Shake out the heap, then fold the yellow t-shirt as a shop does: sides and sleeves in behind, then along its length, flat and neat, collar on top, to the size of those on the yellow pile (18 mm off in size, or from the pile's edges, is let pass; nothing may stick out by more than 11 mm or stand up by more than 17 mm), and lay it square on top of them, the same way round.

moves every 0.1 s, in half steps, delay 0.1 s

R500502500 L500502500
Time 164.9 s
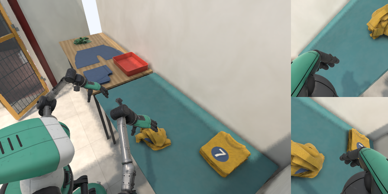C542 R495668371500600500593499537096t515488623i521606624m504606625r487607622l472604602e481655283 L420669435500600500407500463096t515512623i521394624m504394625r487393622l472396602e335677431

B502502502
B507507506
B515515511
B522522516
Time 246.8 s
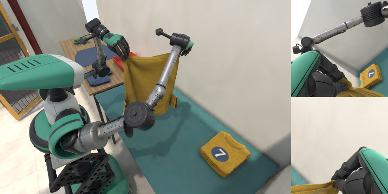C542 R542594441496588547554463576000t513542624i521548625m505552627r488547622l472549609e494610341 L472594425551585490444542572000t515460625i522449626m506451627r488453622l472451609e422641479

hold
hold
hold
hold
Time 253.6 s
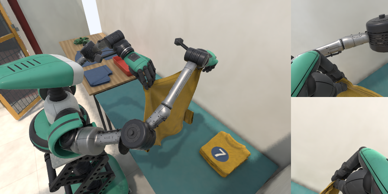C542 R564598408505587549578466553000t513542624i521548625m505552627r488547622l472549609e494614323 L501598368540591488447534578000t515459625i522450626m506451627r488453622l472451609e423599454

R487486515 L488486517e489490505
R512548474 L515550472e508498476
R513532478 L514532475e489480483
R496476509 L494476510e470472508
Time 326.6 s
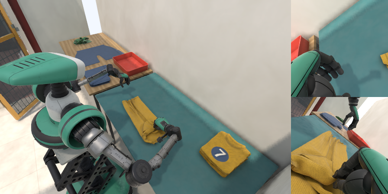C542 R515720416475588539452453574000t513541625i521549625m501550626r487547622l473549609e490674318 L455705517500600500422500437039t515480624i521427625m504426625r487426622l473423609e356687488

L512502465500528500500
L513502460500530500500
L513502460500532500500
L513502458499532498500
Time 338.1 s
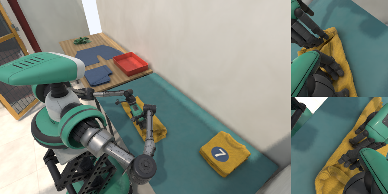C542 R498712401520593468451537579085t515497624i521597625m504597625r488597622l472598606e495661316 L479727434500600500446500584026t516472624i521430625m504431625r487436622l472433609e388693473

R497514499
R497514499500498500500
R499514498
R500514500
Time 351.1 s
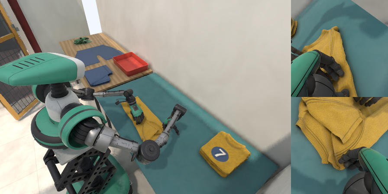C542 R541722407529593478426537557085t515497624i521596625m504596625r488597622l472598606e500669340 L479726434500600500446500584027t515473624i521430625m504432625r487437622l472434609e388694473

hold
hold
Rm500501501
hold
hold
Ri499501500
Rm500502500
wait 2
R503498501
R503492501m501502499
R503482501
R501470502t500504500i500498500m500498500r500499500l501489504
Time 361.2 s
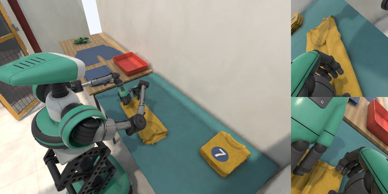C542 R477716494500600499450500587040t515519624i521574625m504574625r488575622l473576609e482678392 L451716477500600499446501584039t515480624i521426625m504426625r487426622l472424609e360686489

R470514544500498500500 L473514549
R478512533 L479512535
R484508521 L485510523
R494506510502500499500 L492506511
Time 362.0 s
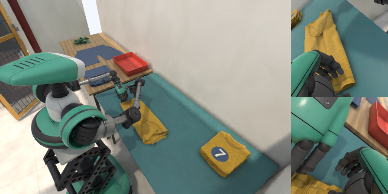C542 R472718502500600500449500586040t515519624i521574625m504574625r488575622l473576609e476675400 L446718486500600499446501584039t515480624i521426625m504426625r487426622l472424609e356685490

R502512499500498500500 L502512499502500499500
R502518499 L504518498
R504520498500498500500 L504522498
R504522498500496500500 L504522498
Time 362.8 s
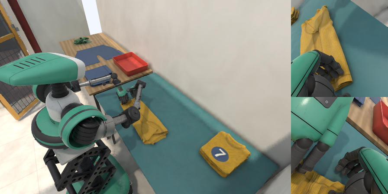C542 R473724502500600500447500585040t515519624i521574625m504574625r488575622l473576609e475675400 L447724485500600500447500585039t515480624i521426625m504426625r487426622l472424609e356687489

hold
hold
hold
R500504500 L500506500
R500510500 L500512500
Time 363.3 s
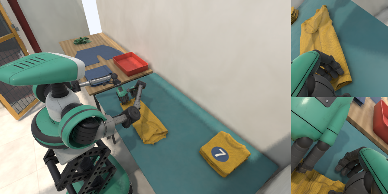C542 R473725502500600500447500585040t515519624i521574625m504574625r488575622l473576609e475675400 L447725485500600500447500585039t515480624i521426625m504426625r487426622l472424609e356687489

R500514500 L500514500
R500516500 L500514500
R500514500 L500514500
hold
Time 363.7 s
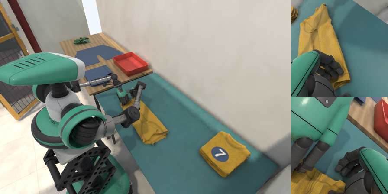C542 R473727502500600500447500585040t515519624i521574625m504574625r488575622l473576609e475675401 L448727485501600500447500585039t515480624i521427625m504426625r487426622l472424609e356687488

Rt500501500 L498510501501500502500
R500508500 Lm500499501
Rt500501501 Li500498500
Rt500502501 L498508501
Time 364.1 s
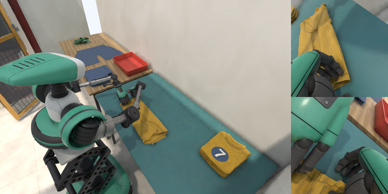C542 R473727502500600500447500585040t514519624i521574625m504574625r488575622l473576609e475675401 L448727485501600500447500585038t515480624i521427625m504427625r487426622l472424609e356687488

R502510499
R502510499 Li501498501m500499501
R502508499t501502500
hold
L500508500
Lm500498501
Rt501504499i499499500m500499500r500495500l500496500 Lt500498500i500501500m499500500r500504500l500504500
R503508496t501509498i499497499m500498499r500494500l500494500 L499508498t501490498i500505499m500502499r500506500l500507500
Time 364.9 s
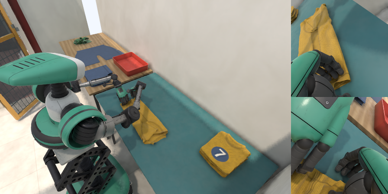C542 R473727502500600500447501585039t515520625i521574625m504574625r488574622l473576609e475675401 L448727485501600500447500585038t515480624i521427625m504427625r487426622l472424609e357687488

Rt500504500i500495500m500496500r500497500l500497500 L501508497t500496500i500503500m500504500r500503500l500504500
R503508496t501510498i500496499m500497499r500498499l500498500 L503508496t500492499i500505499m500502500r500503500l500504500
R503508496t500499500i500500501m500499500r500498500l500498500 L501506497t499502501i500500501m500500501l500501500
R503508496t500499500i500500501 L501506497t500501501r500502500l500502500
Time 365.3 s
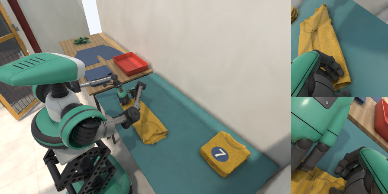C542 R473727501500600500447500585028t515527624i521569625m504570625r488569622l473571609e475675400 L448727484500600500447500585027t515473623i521431625m504430624r487431622l472430609e357687488

R503506496t500506499i500496500m500498500r500497500l500497500 L501506497t501493499i500504500m500502500r500503500l500503500
R504508496t500499501i500498500m500499501 L503508496t500499500i500501500m500501500r500502500l500502500
R505508493t500501501i500494500m500496500r500496500l500496500 L502508495t500497500i500504500m500504501r500503500l500503500
Rt500501501m500496500 L503506496t499499501i500504500
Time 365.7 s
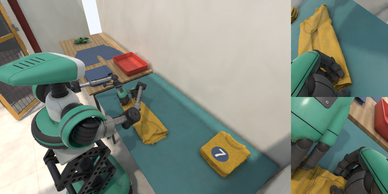C542 R474727500500600500447500585025t515529623i521568625m504569625r488566622l473568609e476676399 L449727484500600500447500585022t516471624i521434625m504433624r487434622l472432609e357688488

R504510496t500501501i500494500m500495500r500496500l500496500 L503506496m500503501r500504500l501504500
R504510496t500502501i500496500m500495500 L501508497t500497500i500503500m500504500
R504510494i500495500m500495500r500496500l500496500 L501508497t501491497i500504499m500502499r500505500l500505500
R504510494t499502501m500495500 L503506496t500498500i500500501m500501501r500503500l500502500
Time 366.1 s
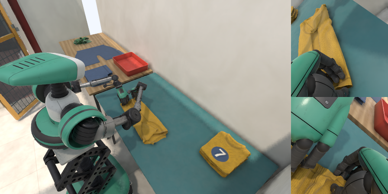C542 R474727499500600500447500585013t515533624i521561626m504562625r488561622l472563609e476676398 L449727483500600501447500585013t515467624i521439625m504438624r487439622l473437609e358688488

R504510496t500503501i500496500m500495500r500496500l500496500 L503506496t500498501i500503501m500503501r500504500l500504500
R506510495t500502500m500498500r500497500l500497500 L501508497
R506510495t501514495i500490497m501496498r500493500l500493500 L503508496t500497500i500504500m500504500r500506500l500506500
R504510496t503527488i499483493m501492496r500493500l500493500 L503510496t500494500i500505500m500504500r500506500l500506500
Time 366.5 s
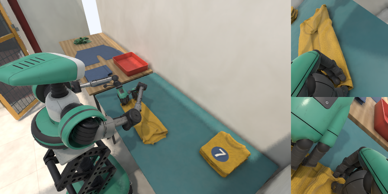C542 R475727498500600500447500585006t515537624i521557626m504559625r488557622l472559609e477677397 L450727482501600501447500585008t515466625i521443625m504442625r487443622l473441609e358688488

R503508496t504532483i499480491m501490495 L501508497i500504500m500504500r500506500l500506500
Lt500494499i500504500m500504500r500506499l500506500
R502508499m500492497 Lt500492499i500505499m500504500r500505499l500505500
R502508499 Lt500492499i500505499m500504500
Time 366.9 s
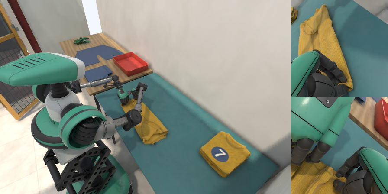C542 R475727498500600500447500585000t513542622i516556625m505555624r488551622l472553609e477677397 L450727482500600501447500585001t515463625i521447626m504446625r487451622l472449610e358688487

R502508499r500499500 Lt501497499i500501500m500505500
Ri503479491m500492497l500499500 Lm500506500
R502510499 Lt501494498i500502499m500504499
Rt505529484i501478490 Lt502479493i499509496m500503497
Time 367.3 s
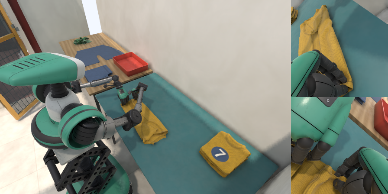C542 R475727498500600500447500585000t515543622i522555626m504555624r488550622l472552609e477677397 L450727482501600501447500585000t515464626i521447626m504450626r487453621l472451610e358688487

Ri495481491m501492496r500499500l500499500 Lt504466485i498516493m501506495
Rt505527486 Lt505459479i498521490m501509494
hold
Rm501491496
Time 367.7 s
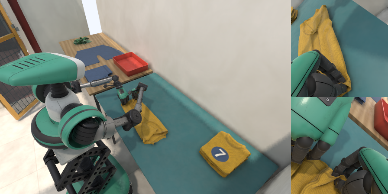C542 R475727498500600500447500585000t515545622i524554625m504555625r488550622l472551609e477677397 L450727482500600501447500585000t514460625i520446626m505450625r487453621l472451610e358688487

Rt505527485i495481491r500499500
Ri495480491l500499500
hold
hold
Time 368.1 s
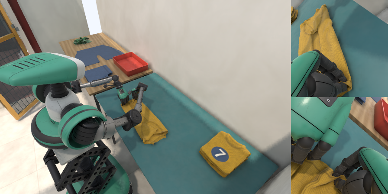C542 R475727498500600500447500585000t513545622i521554626m505555625r488549622l472550609e477677397 L450727482501600501447500585000t515460625i521446626m505451624r487453621l472451610e358688487

R502506499i498479490 L500506500
R502504499 L500502500
R504498498500498500500 L499498498
R503492496m500490495 L499492498498498501500
R503484496 L500486496
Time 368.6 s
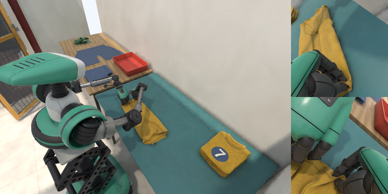C542 R475727498500600500446500584000t514545622i522554626m505555625r488549622l472550609e478677396 L450726482500600501447500585000t515459625i521446626m505451624r487453621l472451610e358688488

R502478495r500499499 L502480495
R504478494t506528485 L504478494
R505480493 L505478493
R505480493 L504482491
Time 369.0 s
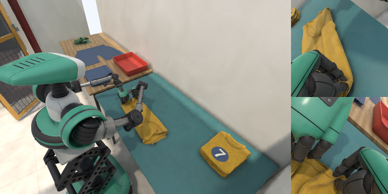C542 R476722497500600500446500584000t513545622i522554626m504555625r488548621l472550609e479677395 L450722481500600500446500584000t515459625i521446626m505452623r487453621l472451610e359687488

R504484494 L503484492
R504488496 L504488494
R503492496 L503492496
L501498497
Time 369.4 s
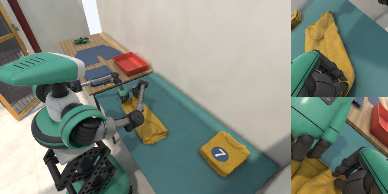C542 R477718495500600500446500584000t513546622i522554626m503555625r488548621l472550609e481676394 L451718479500600500446500584000t515459625i521446626m505452623r487453621l472451610e360687489

hold
L500502500
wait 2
R501496497 L501498497
R502490495 L502490495
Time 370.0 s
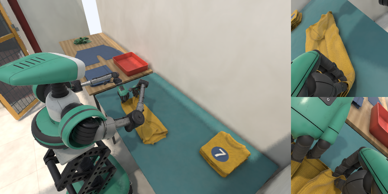C542 R477718495500600500446500584000t513546622i522554626m503555625r488548621l472550609e481676394 L451717479500600500446500584000t515459625i521446626m505452623r487453621l472451610e360686489

R506482490 L504482489
R507476487 L506476486
R510468484 L508468480
R513462480 L509462478
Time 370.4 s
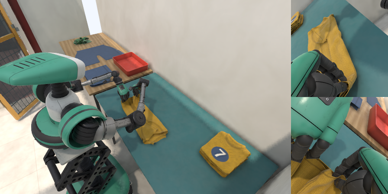C542 R478713493500600500446500584000t513546622i522554626m503555625r488548621l472550609e483675392 L452712476500600500446500584000t515459625i521446626m505452623r487453621l472451610e361686489

R515460477 L510458475
R515460477 L511460472
R514460475 L513462471
R514460475 L513462471501500502500
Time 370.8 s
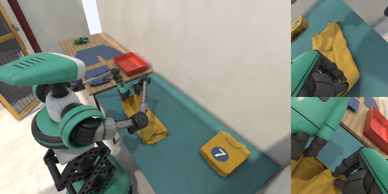C542 R481704488500600500446500584000t513546622i522554626m503555625r488548621l472550609e487674388 L454703471500600500446500584000t515459625i521446626m505452623r487453621l472451610e365684490

R518462473501500502500 L512462470
R517464471504500503500 L513464467504502503500
R518466469504500504500 L514466466
R520466468504500504500 L516466465504500503500
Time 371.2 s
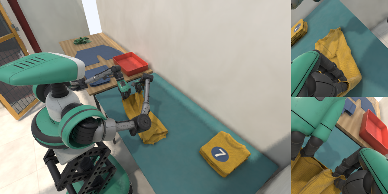C542 R485694481498600503446497584000t513546622i522554626m503555625r488548621l472550609e492673382 L457694463498600503447497585000t515459625i521446626m505452623r487453621l472451610e373682490

R517470471e518490473 L515470468504500503500
R514476475504500503500 L511474472504500503500
R511482481 L509482478
R508490485 L508488485
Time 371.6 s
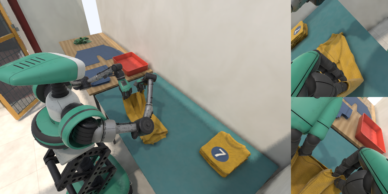C542 R488689476497600505446494584000t513546622i522554626m503555625r488548621l472550609e494672378 L460688458496600505447494584000t515459625i521446626m505452623r487453621l472451610e378680490

R505494493 L504494491
hold
hold
L498502501501500502500
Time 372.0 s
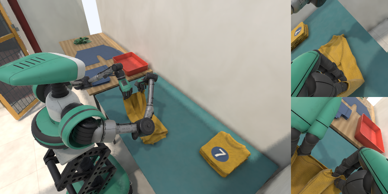C542 R489687475497600505446494584000t513546622i522554626m503555625r488548621l472550609e495671376 L461687456496600505447494584000t515459625i521446626m505452623r487453621l472451610e381679490

hold
R499502498
hold
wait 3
B499495500
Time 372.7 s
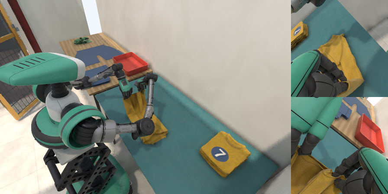C542 R489687475497600505446494584000t513546622i522554626m503555625r488548621l472550609e495671376 L460687456496600506447493584000t515459625i521446626m505452623r487453621l472451610e381679490

B497486500
B495474500
B493463500
B492456500
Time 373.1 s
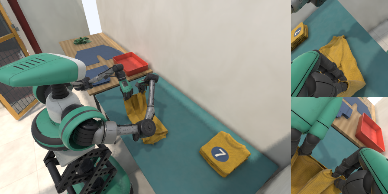C542 R492688471497600505446494584000t513546622i522554626m503555625r488548621l472550609e498671371 L463687452496600505447494584000t515459625i521446626m505452623r487453621l472451610e384679485

B491452500
B491452500
B492455500
B493461500
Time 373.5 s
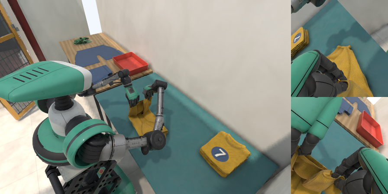C542 R505687450496600505446494584000t513546622i522554626m503555625r488548621l472550609e512671350 L476687432495600506447493584000t515459625i521446626m505452623r487453621l472451610e397679464

B494469500
B496480500
hold
L495502507499500498500
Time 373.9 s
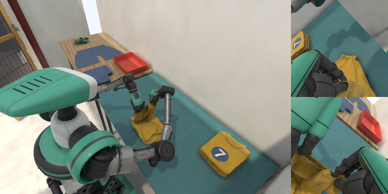C542 R511687440496600506446493584000t513546622i522554626m503555625r488548621l472550609e517671342 L483687421495600506447492584000t515459625i521446626m505452623r487453621l472451610e402679456

hold
hold
hold
hold
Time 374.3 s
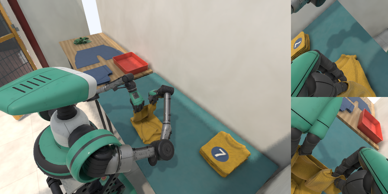C542 R510688441497600505446494584000t513546622i522554626m503555625r488548621l472550609e517671342 L482687423496600505447493584000t515459625i521446626m505452623r487453621l472451610e402679456

hold
hold
hold
hold
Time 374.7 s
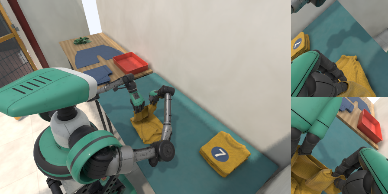C542 R511687440497600505446494584000t513546622i522554626m503555625r488548621l472550609e517671342 L482687422496600506447493584000t515459625i521446626m505452623r487453621l472451610e402679456

hold
R504504494503500501500 L504504494503500501500
R507506487504500503500 L507508487504500503500
R512510479506500504500 L510512479506500504500
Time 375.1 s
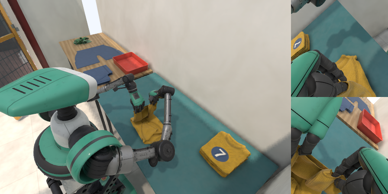C542 R511688440496600506446493584000t513546622i522554626m503555625r488548621l472550609e517672341 L482687422496600506447492584000t515459625i521446626m505452623r487453621l472451610e403679456

R514516475510500506500 L513514473509500504500
R518520469511502508500 L517518467510500506500
R521524465511502508500 L520524463513500507500
R521528465513500509500 L520528463513500507500
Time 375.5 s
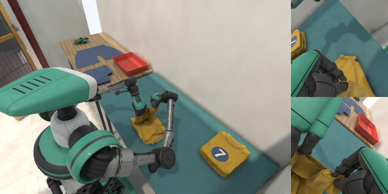C542 R514690435492599512447485584000t513546622i522554626m503555625r488548621l472550609e517676334 L485690417492599512447485584000t515459625i521446626m505452623r487453621l472451610e407679454

R519530466513500509500 L519530466513500507500
R518534469513500507500 L518532469513500507500
R519536471513500507500 L518536469513500507500
R517538471512500510500 L516538470513500507500
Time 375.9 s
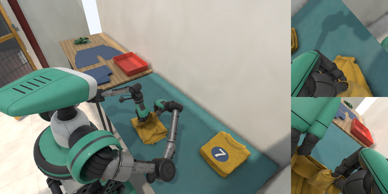C542 R518697428486596523448473581000t513546622i522554626m503555625r488548621l472550609e515683321 L489697409486596523448473581000t515459625i521446626m505452623r487453621l472451610e416678449

R517540471512500510500 L515538472513502507500e530486488
R516540474513500507500 L515538472511500508500e528478493
R514540475513500507500 L516540474511500508500e530484488
R514542475511500508500 L514542475513500507500
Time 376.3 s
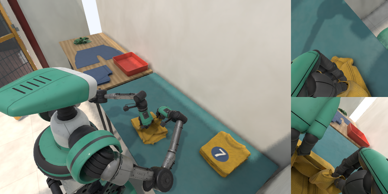C542 R521704423480593531450463579000t513546622i522554626m503555625r488548621l472550609e512686316 L492704404480593531450464579000t515459625i521446626m505452623r487453621l472451610e421676447

R513544476511500508500 L513542476513500507500
R513542476510500506500 L513542476510500506500
R512542479510500506500 L513542476510500506500
R511536481510500506500 L510536479509500504500
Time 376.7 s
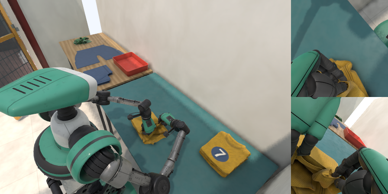C542 R524713418475589539453454575000t513546622i522554626m503555625r488548621l472550609e509691311 L495712399475589539452454575000t515459625i521446626m505452623r487453621l472451610e427676442

R508530485507500505500 L508530485506500504500
R505524488505500502500 L505524488506500504500
R503518492503500501500 L504516491
R502510495501500502500 L502508495
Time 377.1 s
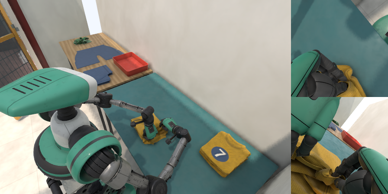C542 R526719414472585544454448572000t513546622i522554626m503555625r488548621l472550609e506693309 L497719396472585544454448572000t515459625i521446626m505452623r487453621l472451610e431676437

hold
R500502500
hold
L500502500
hold
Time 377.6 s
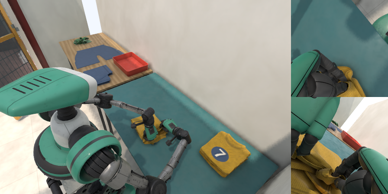C542 R526720414471585545455447572000t513546622i522554626m503555625r488548621l472550609e505694309 L497719395472585545454447571000t515459625i521446626m505452623r487453621l472451610e431676436

hold
R503502501503500501500 L502504499501502502500
R504504500 L504506498
R507508501505500502500 L506506495504500503500
R510508502506500504500 L508506494504500503500e515482495
R510508502 L508506494504500503500e515478499
